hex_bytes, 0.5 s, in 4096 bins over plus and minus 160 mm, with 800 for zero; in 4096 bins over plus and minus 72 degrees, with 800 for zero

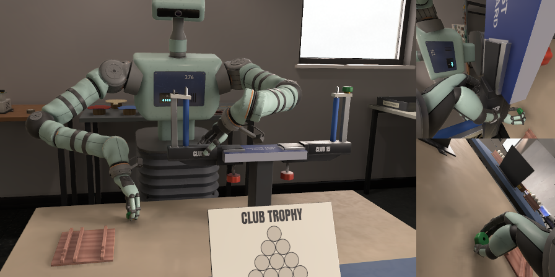R -217 477 1093, 0 100 0, 50 0 -86, 24, tips 13 22 104, 18 58 105, 4 59 105. L -9 278 1086, -65 75 -12, 18 0 -98, 34, tips 14 -13 105, 18 -59 105, 4 -60 105. Base. Camera 498, 0 22 98, 100 -2 0

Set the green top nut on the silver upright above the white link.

7FF7F8639800800800E4C8008008008027F3804800800800800800800800800800C31800800800800800800800800800800800800
